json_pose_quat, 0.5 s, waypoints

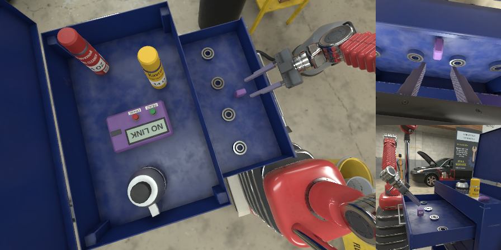R 564 177 914, 0 70 -72, -100 2 1, 60. Camera 405 503 1530, 13 -4 -99, -29 -96 0
{"arm": {"position": [0.564, 0.177, 0.914], "rotation": [0.264, -0.649, 0.662, 0.267], "gripper": 0.060}}

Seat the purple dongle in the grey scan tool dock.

{"arm": {"position": [0.569, 0.200, 0.846], "rotation": [0.265, -0.657, 0.653, 0.267], "gripper": 0.048}}
